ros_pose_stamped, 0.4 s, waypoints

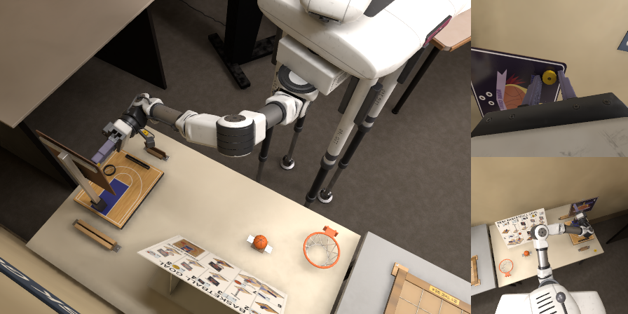R 829 -217 365, 96 28 1, -12 38 92, 33. Base. Camera 904 382 1220, -37 -35 -86, -72 70 2
pose: {position: {x: 0.8293, y: -0.2173, z: 0.3653}, orientation: {x: 0.299, y: 0.637, z: 0.471, w: 0.532}}
gripper: {position: 0.0334}
base: {forward: 0.0000, left: 0.0000, turn_left: 0.000}

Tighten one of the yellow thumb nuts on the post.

pose: {position: {x: 0.8303, y: -0.2153, z: 0.3651}, orientation: {x: -0.041, y: 0.702, z: 0.162, w: 0.692}}
base: {forward: 0.0001, left: 0.0000, turn_left: 0.000}
